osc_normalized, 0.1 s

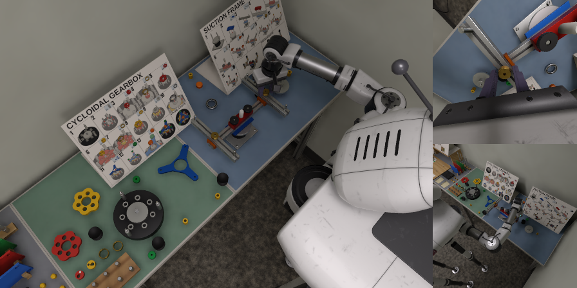R 620 -291 154, 0 0 -100, 42 91 0, 33. Base. Camera 218 385 1227, 31 -33 -89, -71 -71 1

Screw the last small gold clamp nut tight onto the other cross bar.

[0.003, -0.002, 0.000, 0.001, -0.002, 0.330, 0.40, 0.000, 0.000, 0.000]
